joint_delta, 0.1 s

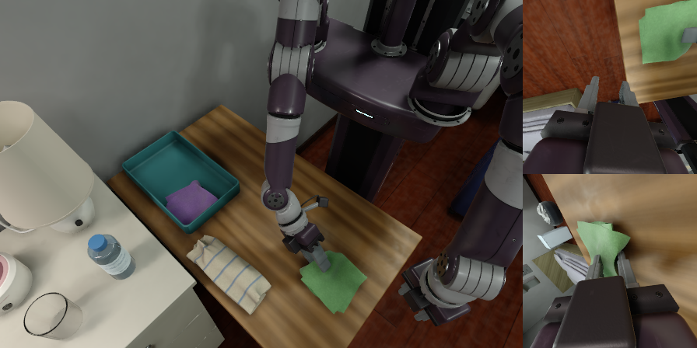R joints -32 53 73 24 82 35 -36, 403 173 27, -1 67 -75, -7 -75 -66, 29. L joints 28 31 39 85 -4 31 -49, 386 373 141, -9 -1 -100, -42 -91 5, 40. Torso joints 812. Base. Camera 706 275 790, -43 -42 -80, -68 73 -2

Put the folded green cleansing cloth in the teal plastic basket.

R498503496500499499503494 B500500500
